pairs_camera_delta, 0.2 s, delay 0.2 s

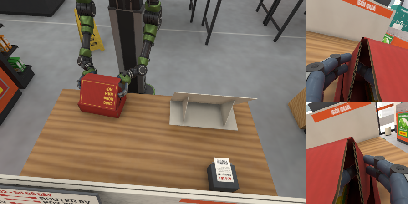R -418 -86 1079, -9 86 -51, -98 1 20, 0, tips 0 3 141, 12 19 146, -12 22 146. L -218 -51 1056, -31 82 -48, -94 -35 0, 0, tips 0 -3 140, 12 -17 146, -12 -22 146. Base. Camera 955, 2 -61 -80

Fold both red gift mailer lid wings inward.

R: position x=+1 y=+2 z=+9 rotation rx=-3.3 ry=-0.4 rz=+0.2 grip=-1 thumb thumb_x=+0 thumb_y=+3 thumb_z=-1 index index_x=+0 index_y=-10 index_z=-3 middle middle_x=+0 middle_y=-6 middle_z=-1 | L: position x=+0 y=+1 z=+9 rotation rx=-3.5 ry=-0.4 rz=+0.3 grip=+1 thumb thumb_x=+0 thumb_y=-2 thumb_z=-1 index index_x=+0 index_y=+8 index_z=-2 middle middle_x=+0 middle_y=+6 middle_z=-2
